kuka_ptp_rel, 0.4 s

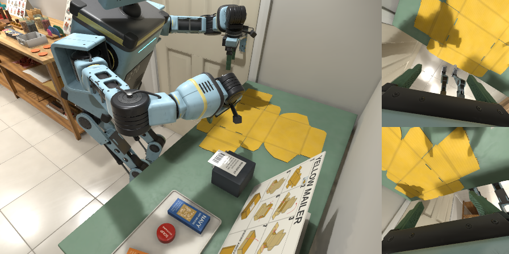R joints 117 42 -93 93 -61 69 -98, 515 -121 163, -16 53 -83, -63 -70 -32, 110. L joints 105 38 -60 106 87 -114 65, 488 195 229, 0 0 -100, 0 -100 0, 110. Torso joints 402. Base. Camera 626 -886 715, -23 74 -64, 96 29 0

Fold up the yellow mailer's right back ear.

R: PTP_REL {A1 2.96, A2 -3.77, A3 -2.29, A4 -2.16, A5 -12.97, A6 9.10, A7 -6.79}
L: PTP_REL {A1 -0.14, A2 0.03, A3 -0.07, A4 -0.01, A5 -0.08, A6 0.10, A7 -0.06}
